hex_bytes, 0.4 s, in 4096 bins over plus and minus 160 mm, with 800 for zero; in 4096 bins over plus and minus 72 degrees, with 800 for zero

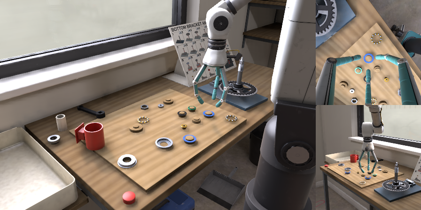R 201 456 916, 0 100 0, -45 0 -89, 54, tips 0 -34 199, 29 16 199, -29 17 200. Base. Camera 532, 0 46 89, 100 0 0

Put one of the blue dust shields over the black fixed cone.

80880B84E801801804B06800800800800800800800800800800800800
